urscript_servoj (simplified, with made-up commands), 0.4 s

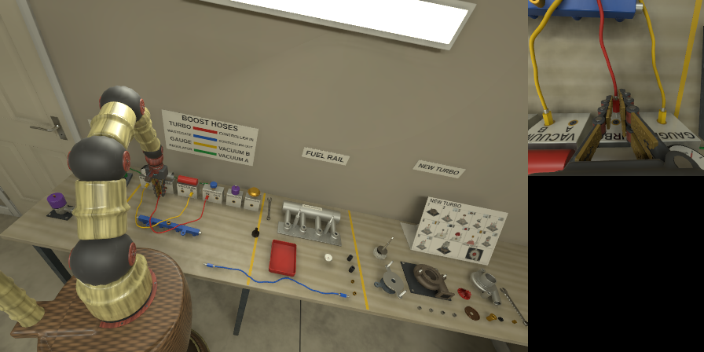R joints -5 36 37 76 0 31 17, 646 58 903, 1 0 -100, 19 98 0, 12. Torso joints 373. Base. Camera -298 -264 1867, 75 -16 -64, -9 -98 15
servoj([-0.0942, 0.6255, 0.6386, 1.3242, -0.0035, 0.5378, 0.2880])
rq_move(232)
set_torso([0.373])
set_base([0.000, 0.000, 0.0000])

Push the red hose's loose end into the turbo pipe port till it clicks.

servoj([-0.0890, 0.6404, 0.6306, 1.3070, -0.0032, 0.5482, 0.2825])
rq_move(255)
